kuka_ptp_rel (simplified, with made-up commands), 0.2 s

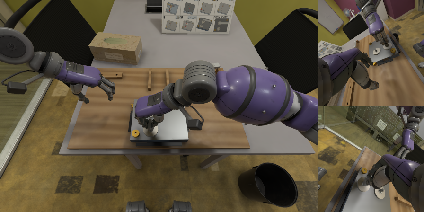R joints 82 37 -72 124 66 -61 -6, 362 31 833, 0 4 -100, 9 100 4, 3, tips 15 36 124, 22 54 126, 5 55 125, -10 43 56. L joints 132 69 -120 114 114 -42 -46, 438 200 870, 0 0 -100, -26 97 0, 59, tips 15 -10 125, 24 -84 125, 7 -84 125, -10 -40 66. Torso joints 381. Base. Head 0 58. Camera 170 0 1246, 53 0 -85, 0 -100 0

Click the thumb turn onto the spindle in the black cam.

R: PTP_REL {A1 0.12, A2 0.02, A3 0.08, A4 0.22, A5 0.07, A6 -0.17, A7 0.21}
R: GRIP(0.0)
L: GRIP(59.0)
